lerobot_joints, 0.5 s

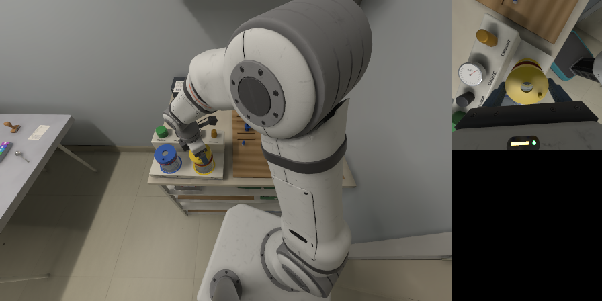R joints -64 23 117 -11 44 111, 285 391 148, 10 -9 -99, -63 -78 1, 85. Torso joints 530. Base. Head 20 57. Camera -11 174 717, 51 19 -84, 35 -94 0
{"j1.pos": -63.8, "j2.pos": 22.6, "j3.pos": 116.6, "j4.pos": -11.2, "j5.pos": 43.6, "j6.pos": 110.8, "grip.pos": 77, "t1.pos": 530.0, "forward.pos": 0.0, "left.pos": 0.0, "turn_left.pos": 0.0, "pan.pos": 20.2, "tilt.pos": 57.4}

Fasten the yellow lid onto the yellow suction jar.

{"j1.pos": -63.5, "j2.pos": 23.5, "j3.pos": 116.9, "j4.pos": -11.7, "j5.pos": 42.6, "j6.pos": 111.2, "grip.pos": 69, "t1.pos": 530.0, "forward.pos": 0.0, "left.pos": 0.0, "turn_left.pos": 0.0, "pan.pos": 20.2, "tilt.pos": 57.4}
